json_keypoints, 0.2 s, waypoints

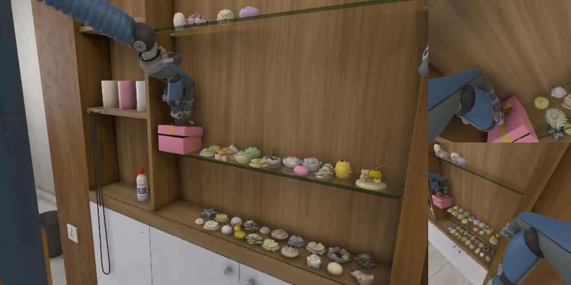R 648 -272 531, -7 25 -97, 97 26 0, 154, tips 26 -17 196, 37 167 198, 7 168 200, -22 168 194. L 889 457 367, 14 10 -98, -98 -15 -16, 0, tips 25 -67 197, 28 -104 200, 11 -72 101, -18 -69 90. Camera 116 -226 509, 80 56 -22, 57 -82 0
{"right": {"points": [655.8, -301.9, 647.1, 564.1, -294.2, 531.1, 731.8, -249.2, 531.4], "thumb": [26.4, -17.4, 196.3], "index": [37.1, 167.1, 198.5], "middle": [7.0, 167.9, 199.6], "ring": [-22.0, 168.5, 193.7]}, "left": {"points": [871.8, 444.3, 485.4, 879.2, 455.1, 365.7, 898.7, 458.1, 368.9], "thumb": [25.3, -67.3, 196.5], "index": [28.1, -104.4, 200.0], "middle": [11.1, -72.2, 100.8], "ring": [-18.5, -68.8, 90.4]}}

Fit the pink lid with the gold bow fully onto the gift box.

{"right": {"points": [656.0, -301.8, 646.9, 564.3, -294.1, 530.8, 732.0, -249.3, 531.2], "thumb": [26.3, -17.3, 196.4], "index": [37.1, 167.0, 198.5], "ring": [-22.1, 168.4, 193.7]}, "left": {"points": [863.6, 443.5, 485.2, 874.4, 455.1, 365.9, 894.2, 457.9, 369.6], "thumb": [26.3, -74.8, 193.9], "index": [28.9, -97.8, 198.6], "middle": [11.1, -72.3, 100.8], "ring": [-18.4, -68.9, 90.4]}}
